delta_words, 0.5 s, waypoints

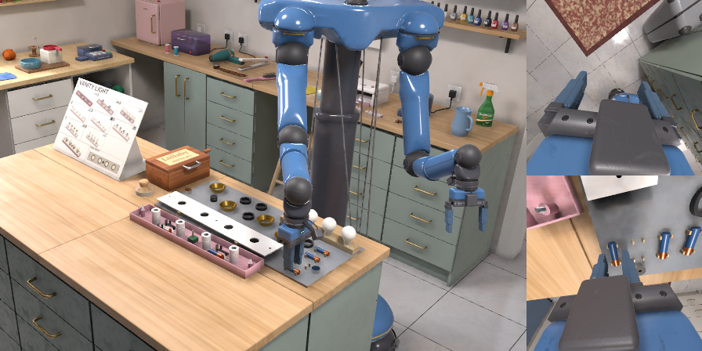R 123 958 1478, 0 100 0, 67 0 74, 28. L 667 939 1678, 6 97 -25, -100 5 -7, 94. Base. Camera 999, 2 43 90, 100 -4 0

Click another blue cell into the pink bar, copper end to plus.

R down 16 L right 0
